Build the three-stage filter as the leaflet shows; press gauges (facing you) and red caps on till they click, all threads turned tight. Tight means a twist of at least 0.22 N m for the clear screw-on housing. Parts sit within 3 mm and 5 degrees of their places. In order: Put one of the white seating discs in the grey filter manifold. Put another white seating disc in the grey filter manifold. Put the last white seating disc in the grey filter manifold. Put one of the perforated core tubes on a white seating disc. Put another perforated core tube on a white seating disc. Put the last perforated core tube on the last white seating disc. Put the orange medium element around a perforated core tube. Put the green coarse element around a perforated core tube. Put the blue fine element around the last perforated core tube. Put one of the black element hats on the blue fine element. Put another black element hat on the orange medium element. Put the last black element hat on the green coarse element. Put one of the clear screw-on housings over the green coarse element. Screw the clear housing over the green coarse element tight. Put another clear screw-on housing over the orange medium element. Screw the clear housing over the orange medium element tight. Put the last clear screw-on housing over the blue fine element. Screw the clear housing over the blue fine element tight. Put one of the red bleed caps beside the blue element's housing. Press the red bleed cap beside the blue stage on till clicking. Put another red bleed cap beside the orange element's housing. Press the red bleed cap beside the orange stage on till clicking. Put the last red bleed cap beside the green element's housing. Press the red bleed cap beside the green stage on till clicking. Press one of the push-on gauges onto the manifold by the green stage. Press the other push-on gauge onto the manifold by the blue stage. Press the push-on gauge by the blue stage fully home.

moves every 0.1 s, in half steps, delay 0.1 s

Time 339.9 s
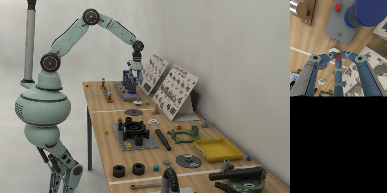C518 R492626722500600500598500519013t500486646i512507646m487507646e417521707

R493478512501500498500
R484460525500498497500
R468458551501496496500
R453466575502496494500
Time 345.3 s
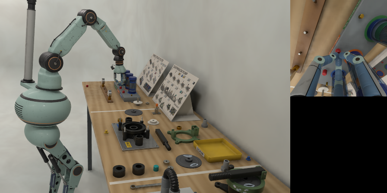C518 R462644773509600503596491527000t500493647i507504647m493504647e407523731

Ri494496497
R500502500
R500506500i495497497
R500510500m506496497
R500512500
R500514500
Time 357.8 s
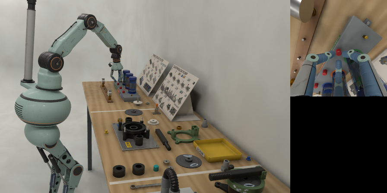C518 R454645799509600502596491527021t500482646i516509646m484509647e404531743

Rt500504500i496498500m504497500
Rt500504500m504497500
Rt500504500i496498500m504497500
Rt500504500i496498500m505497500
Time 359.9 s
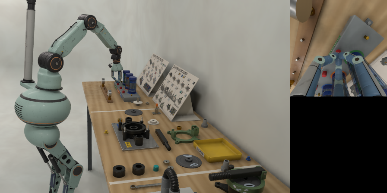C518 R454646799509600502596491527000t500493647i507504646m494504647e404531744

R500476500502500501500t500488500i509506501m489506500
R500482500i508505501
R500492500t500495500
hold
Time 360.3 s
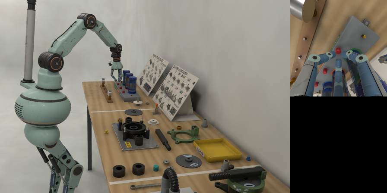C518 R454642799509600503596491527020t500481647i515509647m485509647e403530743

hold
hold
R493476502499492502500t500495500i505503500m495503500
R481454506499484502500t500492500i507504500m493504500
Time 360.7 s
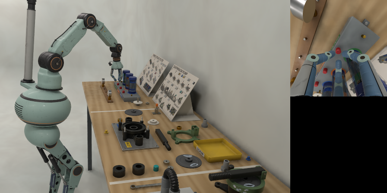C518 R453640799508600503595491529024t500480647i517510647m483510647e403529742

R459448512499476504500
R441454519498472506500
R430460525496468505500i502501500
R425470525496468505500
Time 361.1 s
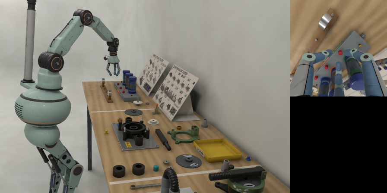C518 R442630803505600503587494548038t500473647i523513647m477513647e396523740

R421478524496468505500
R422490525496470505500
R435512522496472505500
R452534515496476505500
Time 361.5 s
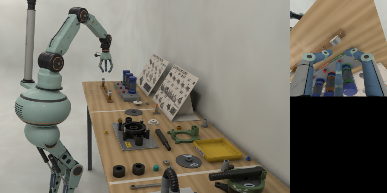C518 R425628808502600501574498567038t500473647i523513647m476514647e390521742

R474536508499486504500
R493524502
R500512500
R500506500
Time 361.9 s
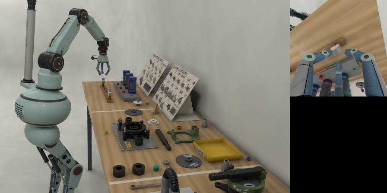C518 R422634809500600500570500572038t500473647i523513647m476514647e390523744

R500502500
hold
hold
R501520498
R501540498500498500500
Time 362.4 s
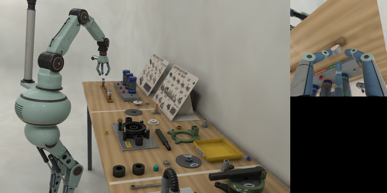C518 R422635809500600501570499571038t500473647i523513647m476514647e390524745

R501550498
R498550499
R500540500
R500528500
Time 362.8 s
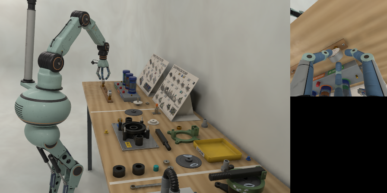C518 R422645809500600500569500572038t500473647i523513647m476514647e392528749

R500514500
R500506500
hold
hold
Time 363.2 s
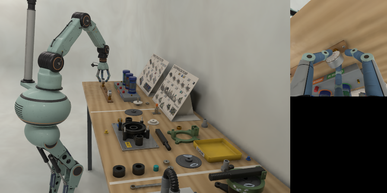C518 R422648809500600500569500572038t500473647i523513647m476514647e393529750

hold
Rt500505500i496497500m505497500
hold
Rt500505500i495497500m505497500
Rt500505500i495498500m506497500
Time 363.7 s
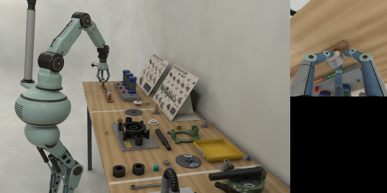C518 R422648809500600501569500572029t500478647i520511647m481511647e393529749

Rt500505500i495498500m505497500
Rt500505500i495498500m506497500
Rt500500499i495497500m501499499
Rt500502499i498499499m504498498
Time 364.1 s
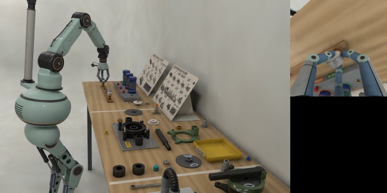C518 R422648809500600501569500572022t500481647i516509647m484510648e393529749

Rt500510496i489493494m513492493
Rt500518491i481489487m522486486
Rt500523488i475485482m528483481
Ri476486483m526483481
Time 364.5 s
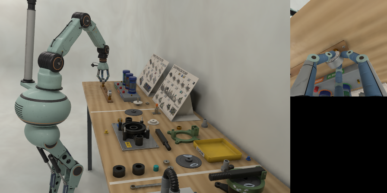C518 R422648809500600500569500572017t500483646i513507645m486509647e393529749

Rt500515492i484491490m519486487
Rt500515493i487493493m517485488
hold
Rm517484488
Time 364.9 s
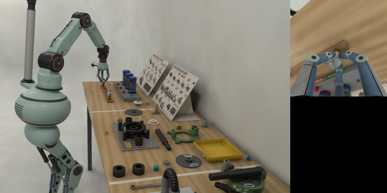C518 R422648809500600500569500572015t500483646i512506645m487510646e393529749

hold
R500486500
R500462500
R512436504i487494493m516483488
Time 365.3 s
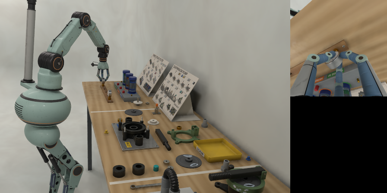C518 R422644809500600501569500572015t500483646i511506645m487510646e392527748

R532420514
R557426524t500518491i485493491m518482486
R580446533t500520489i483491489m521481483
R593468538t500522488i481490487m523479481
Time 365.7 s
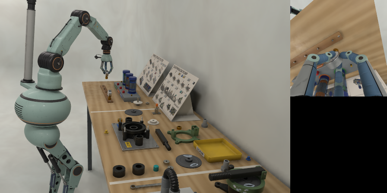C518 R433629814500600501569500572015t500482646i511506645m486509646e395527746

R598484542
R594498541i481490488
R586514535m523478481
R564526527
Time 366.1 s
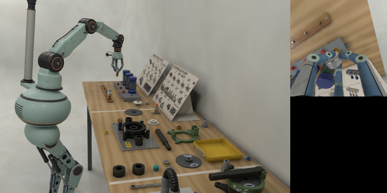C518 R454628822499600500569500572015t500483646i510506644m486509646e405543754

R534534515501502498500
R511532505i483491489m523478481
R502524501
R500516500
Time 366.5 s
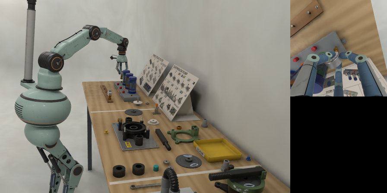C518 R458635824500600500570500572015t500482646i510506644m486508646e409550756

R500510500
hold
Ri484491490
hold
hold
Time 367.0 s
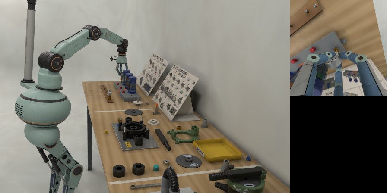C518 R458636824500600501570500572015t500482646i510506644m486508646e409550756

R497506500494496498500
R496514502491492496500i485492491m522477481
R496518502
R498514499
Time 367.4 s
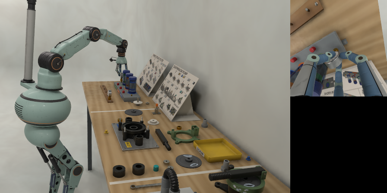C518 R458638824502600497567501574015t500482646i510506644m486508646e408552758

R501508498498500499500
R500504500
Rt499523487i486492492m522477480
hold
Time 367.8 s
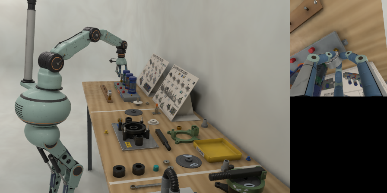C518 R458640824503600496567501574015t500482646i510506644m486508646e408553758

hold
R500506500
R500514500
R500518500t499523487i487493492m522476480
R500518497
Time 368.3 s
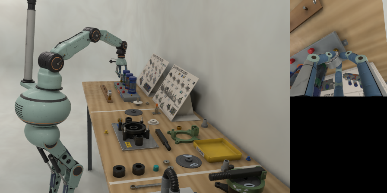C518 R458641824503600496567501574015t500483646i511506645m486508646e408554759

R500522497
R501528496
Rt500520489i479487485m526484482
hold
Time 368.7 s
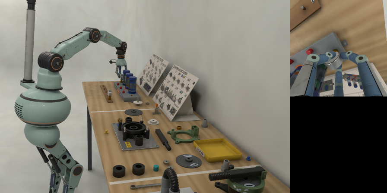C518 R458642825503600496567500574015t500484645i511507644m486509646e408554759

R501524496
hold
hold
R502512494
R502504494
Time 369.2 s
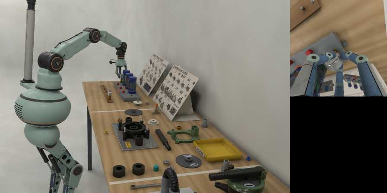C518 R457642825503600496567501574014t500485645i509507643m488512646e408555759

R502496494
R502490494
R502490494
hold
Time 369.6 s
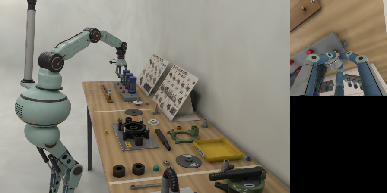C518 R457642825502600496567501574014t500484645i510507644m488512646e408554759

hold
R502496497t500510495i489493493m513490492
R500500500t500500499i499500500m501500500
Rt500498500i502501500m498501500
Rt500496500i504502500m497502500
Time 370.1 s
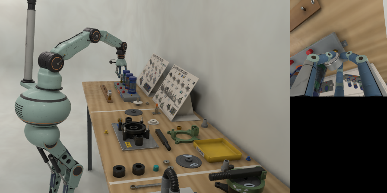C518 R457642825503600496567501574017t500483645i511508645m487513647e408555759

Rt500491500i510505500m491503499
Rt500489501i512506502m490502500
Rt500493501i509504502m492500500
Rt500498501
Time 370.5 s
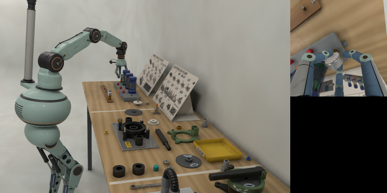C518 R458642825503600496567501574037t500472646i521513646m478515646e408555759

R500496500m499499500
R500476500
R500450500
R500426493502492501500
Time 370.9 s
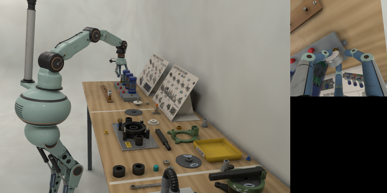C518 R458637825503600496567501574038t500473647i522513646m477514646e408552758

R499412482502484501500i501500500
R496416455500478500500
R492436430499476502500
R490456411500474503500
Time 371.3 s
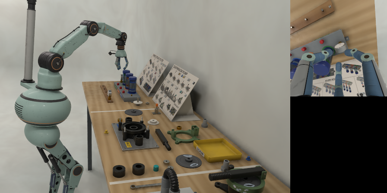C518 R457620816503600497555501583038t500473647i523513646m477514646e404537750

R490474401500474503500
R491488397499474502500
R489498396499474502500
R490506399499474502500
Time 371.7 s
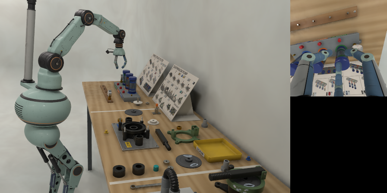C518 R455616797503600498540500592038t500473647i523513646m477514646e401524738

R490510399499474502500
R490510399500476503500
R490510399500476503500
R490510399499474502500
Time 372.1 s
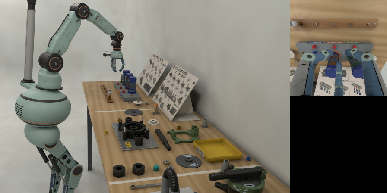C518 R453618774502600500522500598038t500473647i523513646m477514646e396514725

R490510399499474502500
R490510399499474502500
R490512399499474502500
R490514399499474502500
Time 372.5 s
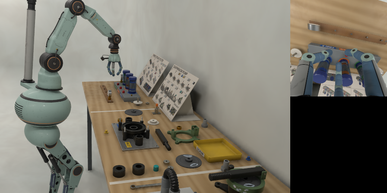C518 R450621749501600500499500600038t500473647i523513646m477514646e390507712

R490516399499474502500
R490522401499474502500
R491528407499476502500
R493538428499480502500
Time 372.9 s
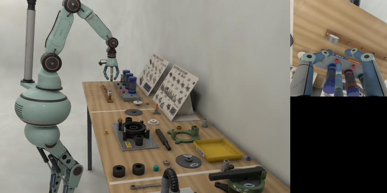C518 R448625730500600501482499598038t500473647i523513646m477514646e388505707

R495546452497484500500
R498538476498490499500
R499524492
R500510500
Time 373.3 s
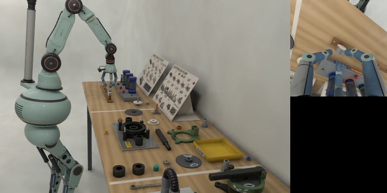C518 R447634721500600501472499596038t500473647i523513646m477514646e392506705

R500504500
R500502500
hold
hold
hold
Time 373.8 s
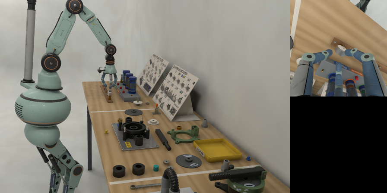C518 R447634721500600500473500596038t500473647i523513646m477514646e392506706

R503518502
R505538504500502500500
R503550502
R500550500
